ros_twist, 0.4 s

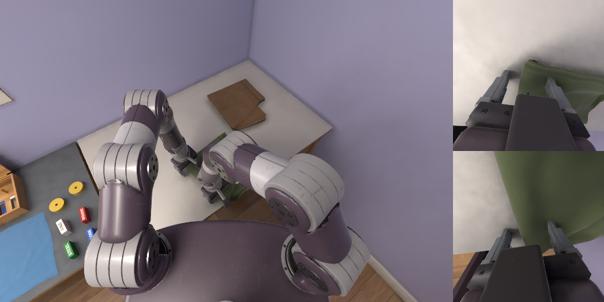R 342 37 801, 10 -10 -99, 70 -70 14, 78. L 465 166 804, 10 -10 -99, 71 -69 14, 78. Base. Head 0 58. Camera 12 2 1664, 53 0 -85, 0 -100 0

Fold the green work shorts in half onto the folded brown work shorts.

right_twist: {linear: {x: 0.000, y: -0.001, z: -0.012}, angular: {x: 0.00, y: 0.00, z: 0.00}}
right_gripper: {position: 0.078}
left_twist: {linear: {x: 0.001, y: -0.001, z: -0.005}, angular: {x: 0.00, y: 0.00, z: 0.00}}
left_gripper: {position: 0.078}
cmd_vel: {linear: {x: 0.000, y: 0.000}, angular: {z: 0.000}}
head: {pan: 0.00, tilt: 0.00}
